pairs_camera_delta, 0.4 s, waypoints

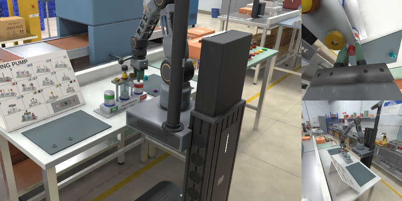R -64 -129 1683, -3 90 43, -55 -37 75, 21. Base. Camera 730, 4 -90 -43

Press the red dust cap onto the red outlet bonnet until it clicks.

position x=-1 y=+13 z=+5 rotation rx=+0.0 ry=-0.1 rz=+0.0 grip=-12 | base forward=+0 left=+0 turn_left=+0.0
